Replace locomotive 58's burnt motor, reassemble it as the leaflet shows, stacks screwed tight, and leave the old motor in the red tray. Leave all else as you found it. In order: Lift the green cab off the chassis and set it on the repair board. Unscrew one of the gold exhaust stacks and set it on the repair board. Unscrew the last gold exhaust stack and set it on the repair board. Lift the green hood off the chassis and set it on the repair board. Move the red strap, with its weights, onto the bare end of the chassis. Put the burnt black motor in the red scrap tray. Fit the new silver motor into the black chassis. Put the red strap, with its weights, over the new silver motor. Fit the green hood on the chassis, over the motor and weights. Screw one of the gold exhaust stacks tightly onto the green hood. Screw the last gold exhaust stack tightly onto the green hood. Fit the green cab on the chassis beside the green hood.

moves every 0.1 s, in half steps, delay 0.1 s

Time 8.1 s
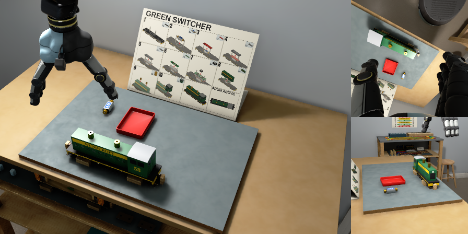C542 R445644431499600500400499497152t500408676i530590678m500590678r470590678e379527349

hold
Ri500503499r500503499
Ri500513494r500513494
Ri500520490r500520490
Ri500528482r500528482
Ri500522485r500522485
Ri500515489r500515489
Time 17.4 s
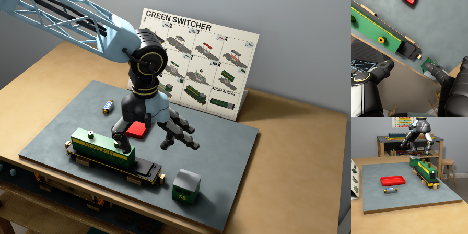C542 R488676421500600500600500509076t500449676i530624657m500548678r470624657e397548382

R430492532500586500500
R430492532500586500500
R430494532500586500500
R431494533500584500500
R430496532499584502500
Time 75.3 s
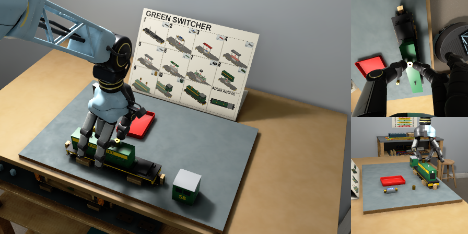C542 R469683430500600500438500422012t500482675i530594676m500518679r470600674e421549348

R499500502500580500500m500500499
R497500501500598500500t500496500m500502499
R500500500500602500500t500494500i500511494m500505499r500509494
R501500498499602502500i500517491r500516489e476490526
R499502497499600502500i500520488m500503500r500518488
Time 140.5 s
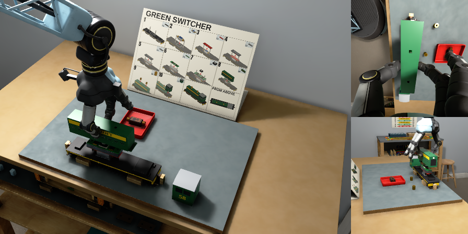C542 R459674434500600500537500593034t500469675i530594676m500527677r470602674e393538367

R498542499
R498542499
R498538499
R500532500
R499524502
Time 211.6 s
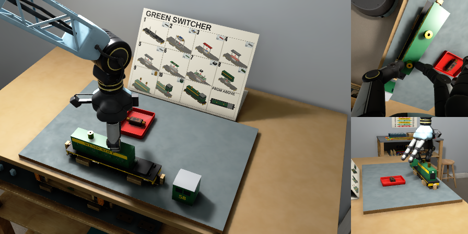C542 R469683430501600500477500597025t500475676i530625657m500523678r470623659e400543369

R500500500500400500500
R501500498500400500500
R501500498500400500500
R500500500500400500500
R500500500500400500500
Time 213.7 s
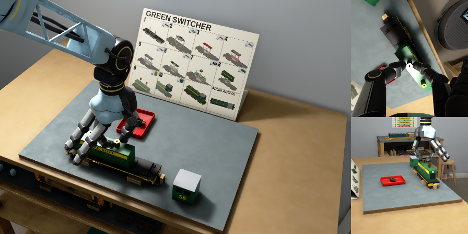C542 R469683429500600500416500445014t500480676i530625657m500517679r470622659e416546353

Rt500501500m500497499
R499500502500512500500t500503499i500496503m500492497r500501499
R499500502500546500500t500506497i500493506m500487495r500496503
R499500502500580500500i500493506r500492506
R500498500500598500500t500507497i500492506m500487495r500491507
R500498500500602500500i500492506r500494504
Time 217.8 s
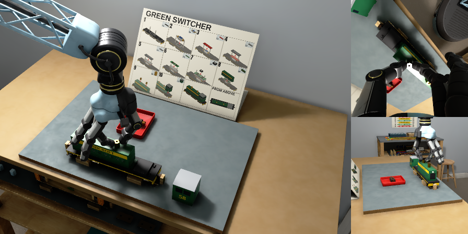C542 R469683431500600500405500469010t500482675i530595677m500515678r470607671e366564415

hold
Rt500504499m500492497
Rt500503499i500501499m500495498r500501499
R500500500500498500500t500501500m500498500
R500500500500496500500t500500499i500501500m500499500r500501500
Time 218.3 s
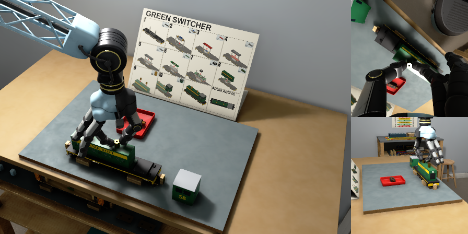C542 R469683431500600500403500476011t500482675i530595676m500516678r470607671e366565416

R500500500500492500500t500499500i500500501m500501500r500502499
R500500500500484500500i500499501
R500500500500456500500t500499500
R500500500500426500500t500498500i500499500m500502500
R500498500500406500500t500494500i500507496m500506500r500504497
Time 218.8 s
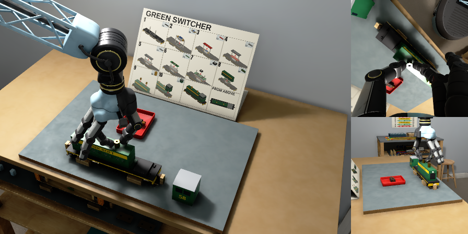C542 R469683431500600500408500462014t500480675i530595677m500517678r470608670e367563414

R500498500500402500500t500494500i500517491m500507499r500509493
R500498500500400500500t500496500i500517491m500504499
R500500500499400502500i500516490m500502500r500511492
R498500499499400502500i500512491r500510492
R499498502502400501500i500510492
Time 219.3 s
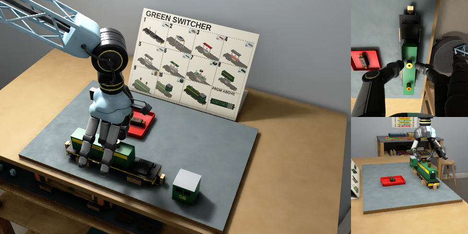C542 R469683431500600500468500405025t500475675i530612668m500523678r470617664e373555404

R500498500502398501500i500509492r500504496
R500498500500398500500r500502498
R500500500499398502500
R498498499499398502500i500502498m500499500
R501498498502398501500
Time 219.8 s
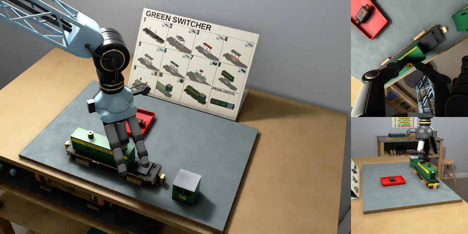C542 R469683431500600499555500416026t500475675i530623658m500524678r470624657e380550395

R500498500502396501500
R498500499500396500500
R499500502500398500500
R498500499500398500500
R498500499499398502500
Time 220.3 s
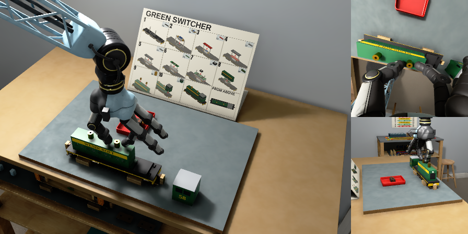C542 R469683431500600500600500492025t500475675i530624657m500523678r470625657e387546386

R498500499499400502500
R500498500500422500500
R501498498502460501500
R500500500
hold
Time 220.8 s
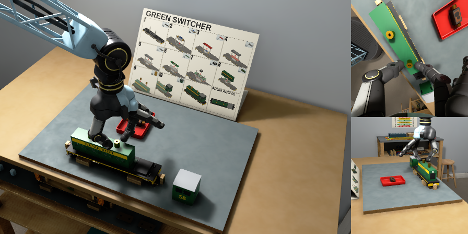C542 R469683430500600500580500560025t500475675i530624657m500523678r470625657e392544379

hold
R500500500500502500500t500501500m500498500
R500500500500504500500t500504500m500495500
hold
Rt500504500m500495500
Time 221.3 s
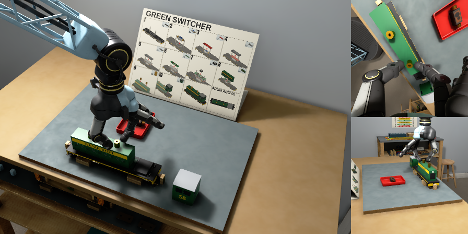C542 R469683430500600500581500559022t500475675i530624657m500521678r470625657e393544379

Rt500504500m500495500
Rt500504500m500495500
Rt500504501m500500499
Rt500499500m500498499
Rt500504498i500498502m500490496r500497503
Rt500509496i500495505m500482493r500493506
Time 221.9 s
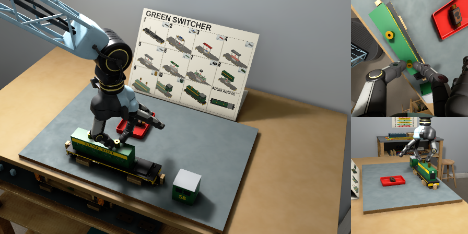C542 R469683430500600500581500558014t500481676i530624657m500518678r470625657e393544379

Rt500512495i500493506m500478491
R498500499500506500500i500492506m500480491r500492506
R499500497500534500500t500512495i500492506r500492506
R499498497500566500500i500492506r500492506
R498498499500586500500i500492505m500480492r500492505
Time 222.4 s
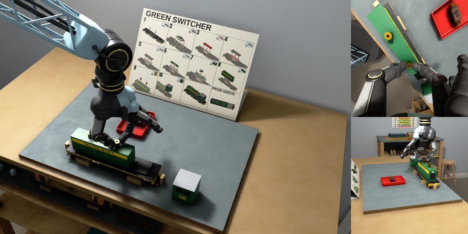C542 R469683430500600500586500551010t500481675i530616664m500515678r470615664e392545380

R500500500498590499500i500492505r500492505
R500500500498592499500i500492505r500492505
R498500499500592500500i500492505r500492505
R498500499500590500500i500492505r500492504
R498500499500588500500i500492504r500495502
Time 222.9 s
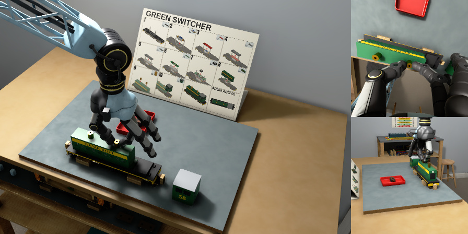C542 R469683431500600500597500476010t500482675i530604672m500515678r470604672e386546387

R499500502500576500500
R498500499500562500500r500496502
R498500499500554500500i500497501
R497500501498552499500
R499500502500552500500
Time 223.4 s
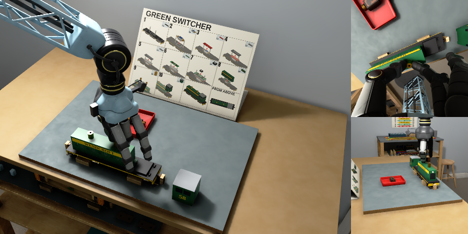C542 R469683431500600500563500423010t500481675i530596676m500515678r470596676e382549393

R499500502500552500500
R500500500500552500500
R499500502500552500500
R499500502501552498500
R499500502501552498500
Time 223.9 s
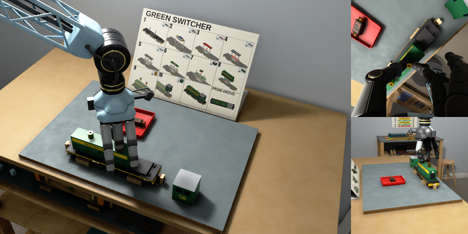C542 R469683431499600500522500402010t500482675i530594676m500515678r470595677e378552398

R499500502500552500500
R499500502500552500500
R499500502500552500500
R499500502500552500500
R499500502500552500500
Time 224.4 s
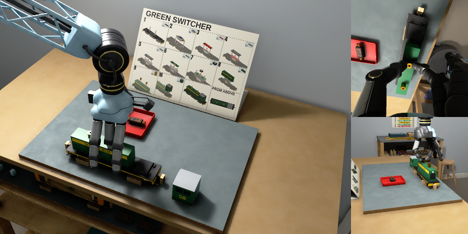C542 R469683431500600500476500403009t500482675i530594676m500515678r470595677e374555403

R500500500500552500500
R500500500500552500500
R502500501500554500500
R502500501499554497500
R500500500499552497500
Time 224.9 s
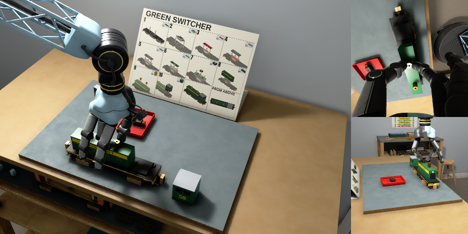C542 R469683431499600500435500424009t500482675i530594676m500515678r470595677e371558409

R500500500500552500500
R500500500500486500500
hold
hold
hold
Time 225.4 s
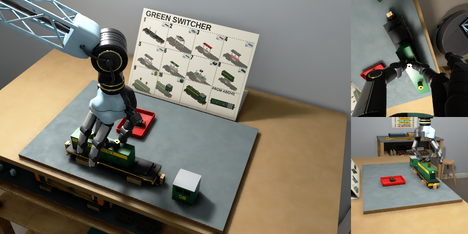C542 R469683431500600500425500433009t500482675i530594676m500515678r470595677e369559410

hold
hold
R498500503500508500500
R499500502502516501500
R499500502502520501500
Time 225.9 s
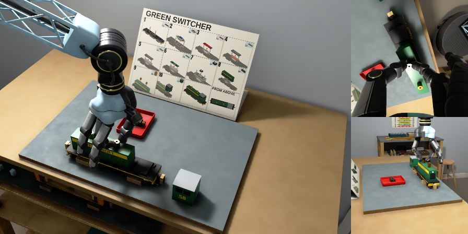C542 R469683431500600500424500435009t500482675i530594676m500515678r470595677e369560410

R499500502500520500500
R498500503500514500500
hold
hold
Rt500508497m500485494
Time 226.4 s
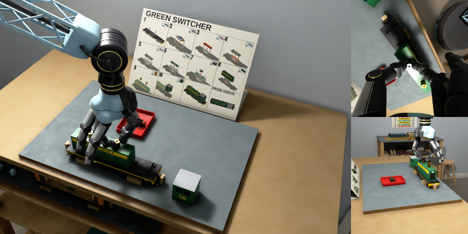C542 R469683431500600500416500445009t500482675i530594676m500515678r470595677e369561412

R499498502t500503499m500495498
Rt500499500m500501500
R499496502
R498484503t500499500
R502470501t500499500m500500499
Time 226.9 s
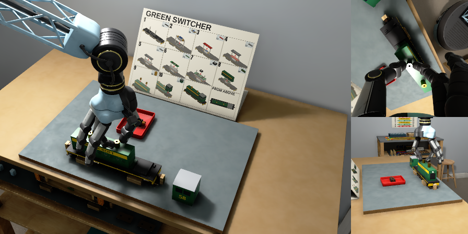C542 R469682431500600500416500445013t500481675i530594676m500517679r470595677e368561411

R516460493t500497500m500502500
R532464484500494500500t500493500i500510495m500508500r500510495
R542478478499464502500t500489500i500519489m500511500r500517491
R542490478499428502500t500487501i500520489m500513500r500522486
R541496479500408500500t500486501i500519487m500512500r500519487
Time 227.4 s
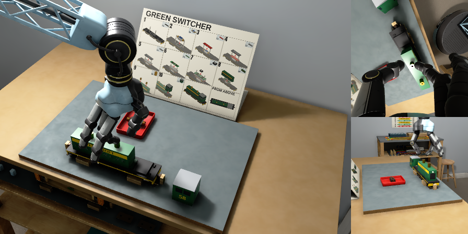C542 R475675428499600500426500433028t500473675i530606670m500525678r470606671e371558408

R540500481500406500500t500486501i500512491m500512500
R538502482500408500500t500486500i500509493m500512500r500508493
R538504482502408501500t500486500m500512500r500504496
R538504482502406501500t500487500i500503497m500512500r500503497
R538504482500406500500t500487500m500512500
